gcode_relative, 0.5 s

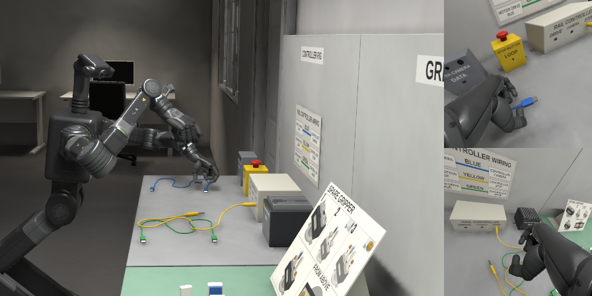R 449 -359 1123, 20 23 -95, 84 -54 5, 14, tips 17 26 106, 17 68 108, 6 43 75, -10 40 66, -21 39 60. L 532 45 887, 1 -36 -93, -99 10 -5, 15, tips 17 -26 107, 17 -68 108, 6 -44 75, -10 -40 66, -21 -39 59. Base. Camera 386 -2470 1484, 8 98 -17, 100 -8 2

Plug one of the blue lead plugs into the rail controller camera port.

T1 G91 G1 X0.0 Y-0.5 Z-0.2 A0.0 B0.0 C0.0 S14.7
T2 G91 G1 X-1.2 Y-9.9 Z-24.9 A0.1 B0.2 C-0.1 S14.8
